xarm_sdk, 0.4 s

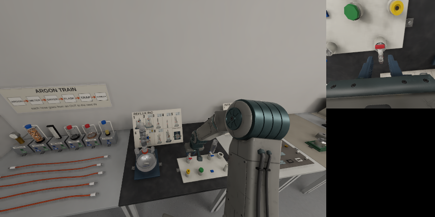R 520 120 98, 22 11 -97, -40 92 1, 34. Base. Camera 10 174 762, 82 23 -53, 27 -96 0
arm.set_servo_cartesian([520.0, 119.9, 98.4, 179.4, 14.4, -156.6])
arm.set_gripper_position(264)
base.move(0.0, 0.0, 0.0)

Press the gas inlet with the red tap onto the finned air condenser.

arm.set_servo_cartesian([519.9, 119.9, 73.2, 179.5, 14.5, -156.7])
